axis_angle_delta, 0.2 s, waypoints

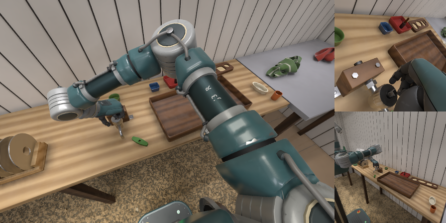R 511 58 108, 1 0 -100, 49 -87 0, 36, tips 15 12 124, 15 82 126, 6 43 74, -10 41 66, -21 40 58. Base. Head -21 52. Camera 124 -27 582, 57 -22 -79, -36 -93 0

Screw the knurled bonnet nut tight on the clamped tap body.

position: 0.1 -0.1 0.0; rotation: -0.01 0.01 1.00 27.5; gripper: 3.6; thumb: 0.0 0.0 0.0; index: 0.0 0.0 0.0; middle: 0.0 0.0 0.0; ring: 0.0 -0.1 0.1; little: 0.1 0.0 0.0
base: 0.0 0.0 0.0
